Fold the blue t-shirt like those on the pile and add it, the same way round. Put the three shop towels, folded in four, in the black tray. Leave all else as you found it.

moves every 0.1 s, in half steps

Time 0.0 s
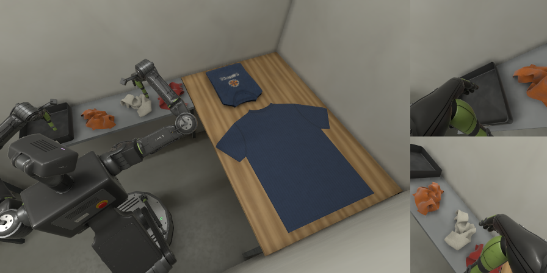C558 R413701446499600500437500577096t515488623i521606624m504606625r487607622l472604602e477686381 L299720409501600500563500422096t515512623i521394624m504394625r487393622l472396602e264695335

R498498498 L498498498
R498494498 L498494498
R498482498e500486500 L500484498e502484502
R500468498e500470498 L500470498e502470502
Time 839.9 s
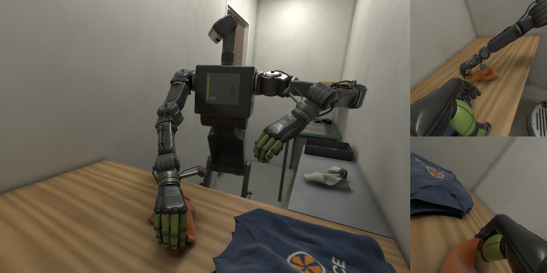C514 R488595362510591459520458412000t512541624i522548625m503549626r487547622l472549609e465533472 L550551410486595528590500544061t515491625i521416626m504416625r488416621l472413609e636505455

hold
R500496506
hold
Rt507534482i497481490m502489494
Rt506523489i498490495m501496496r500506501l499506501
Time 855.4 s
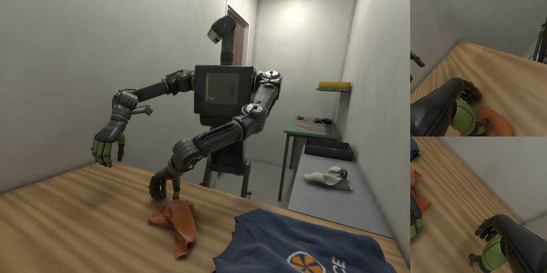C514 R425568425500600500471500404040t515519624i521574626m504575625r488575621l472577609e402524519 L471598421500600500573500431046t515484624i521423625m504423625r488423622l472420609e545528443

hold
Lt500495500i500504500m500505500r500505500l500505500
Lt500496500i500504500m500505500r500505500l500505500
Lt500496500i500504500m500505500r500505500l500505500
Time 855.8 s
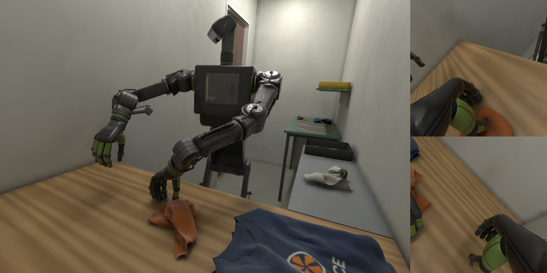C514 R425568424500600500471500404040t515519624i521574626m504575625r488575621l472577609e402524519 L471598421500600500573500431037t515481624i521429625m504430625r488430622l472428609e545528443

Lt500501500i500504500m500505500r500505500l500505500
Lt500501500i500504500m500505500r500505500l500505500
Li500504500m500505500r500505500l500505500
Li500504500m500505500r500505500l500505500
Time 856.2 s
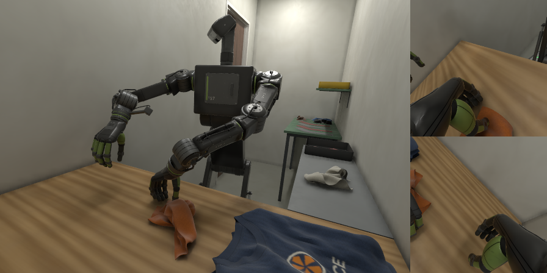C514 R425568425501600500471500404040t515519624i521574626m504575625r488575621l472577609e402524519 L471598421500600500573500431032t515482624i521434625m504436625r488436622l472434609e545528443

Li500504500m500505500r500505500l500505500
Li500504500m500505500r500505500l500505500
Li500504500m500505500r500505500l500505500
Li500504500m500505500r500505500l500505500
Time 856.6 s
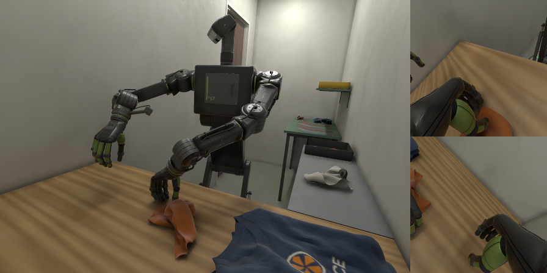C514 R425568425500600500471500404040t515519624i521574626m504575625r488575621l472577609e402524519 L471598421500600500573500431026t515482624i521439625m504443626r488443622l472441609e545528443

Li500504500m500505500r500505500l501505500
Li500504500m500506500r500505500l501506500
Li500504500m500506500r500505500l500505500
Li500504500m500506499r500505500l500505500
